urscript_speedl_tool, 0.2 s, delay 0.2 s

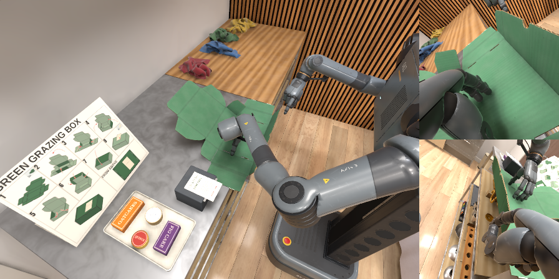R 412 721 871, -4 100 -3, -73 -5 -68, 0, tips 35 77 94, 30 110 120, 6 41 65, -13 37 59. L 114 738 631, -1 100 3, -34 2 -94, 88, tips 17 6 124, 28 -99 124, 6 -99 124, -17 -99 121. Base. Camera 1555, 0 75 67, 100 1 0

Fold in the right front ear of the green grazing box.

speedl(in_tool([-0.101, 0.043, -0.033, 0.03, -0.03, -0.10]), a=5) # right
rq_move(255) # right
set_thumb([0.000, 0.000, 0.000]) # right
set_index([0.000, 0.000, 0.000]) # right
set_middle([0.000, 0.000, 0.000]) # right
set_ring([0.000, 0.000, 0.000]) # right
speedl(in_tool([0.000, 0.000, 0.000, 0.00, 0.00, 0.00]), a=5) # left
rq_move(7) # left
set_thumb([0.000, 0.000, 0.000]) # left
set_index([0.000, 0.000, 0.000]) # left
set_middle([0.000, 0.000, 0.000]) # left
set_ring([0.000, 0.000, 0.000]) # left
set_base([0.000, 0.000, 0.00])
